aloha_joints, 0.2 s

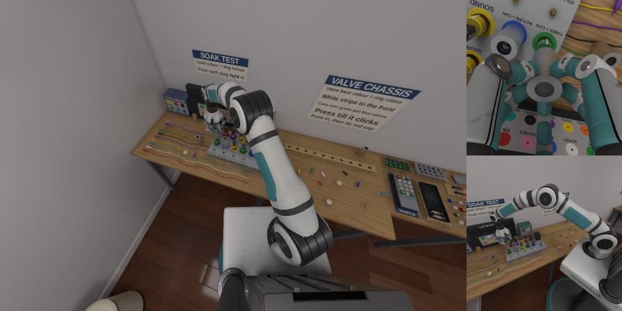R joints -25 54 66 0 60 -9, 678 286 198, 0 0 -100, 84 55 0, 34, tips 0 -23 147, 22 -7 146, 15 20 146, -15 21 147, -24 -7 147. Torso joints 779. Base. Camera 14 187 912, 55 -1 -84, -2 -100 0
[-0.433, 0.946, 1.153, 0.001, 1.041, -0.150, 0.21, 0.000, -0.023, 0.147, 0.022, -0.007, 0.146, 0.015, 0.020, 0.146, -0.015, 0.021, 0.147, -0.024, -0.007, 0.147, 0.779, 0.000, 0.000, 0.000]

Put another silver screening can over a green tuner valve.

[-0.431, 1.013, 1.141, 0.000, 0.984, -0.153, 0.12, 0.000, -0.008, 0.140, 0.004, -0.002, 0.136, 0.004, 0.005, 0.137, -0.004, 0.001, 0.135, -0.004, 0.001, 0.135, 0.779, 0.000, 0.000, 0.000]
